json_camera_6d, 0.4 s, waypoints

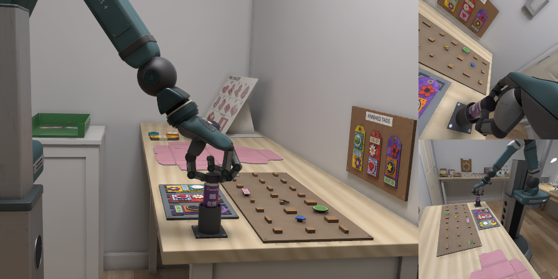R 6 88 935, -4 99 17, 99 6 -14, 13, tips 17 26 107, 17 66 107, 6 43 67. Base. Camera 343, 4 -98 -17
{"arm": {"position": [0.006, 0.088, 0.935], "rotation": [0.151, -0.158, 0.976, 0.988, 0.065, -0.143], "gripper": 0.013, "thumb": [0.017, 0.026, 0.107], "index": [0.017, 0.066, 0.107], "middle": [0.006, 0.043, 0.067]}, "base": [0.000, 0.000, 0.000]}

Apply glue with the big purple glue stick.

{"arm": {"position": [0.008, 0.054, 0.929], "rotation": [0.149, -0.161, 0.976, 0.988, 0.065, -0.141], "gripper": 0.000, "thumb": [0.018, 0.035, 0.103], "index": [0.019, 0.058, 0.104], "middle": [0.006, 0.043, 0.064]}, "base": [0.000, 0.000, 0.000]}
